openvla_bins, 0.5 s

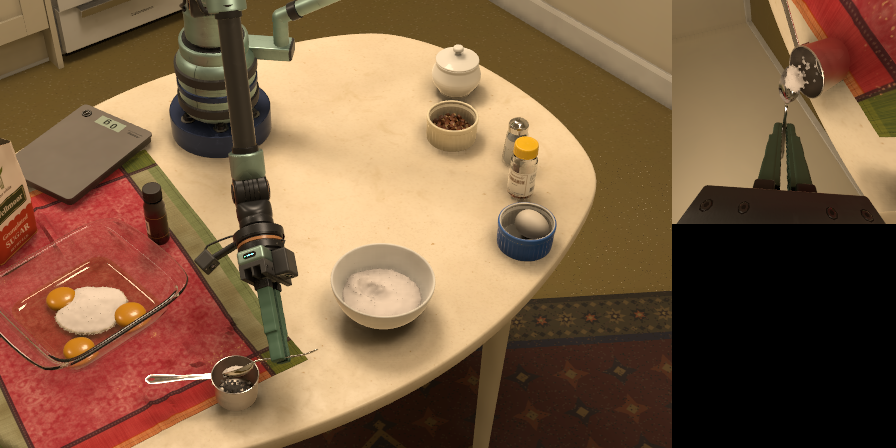R -73 168 1433, 19 91 -36, 39 26 88, 6. Camera 1190, -1 -74 -68

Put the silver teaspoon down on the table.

122 117 125 78 165 104 1
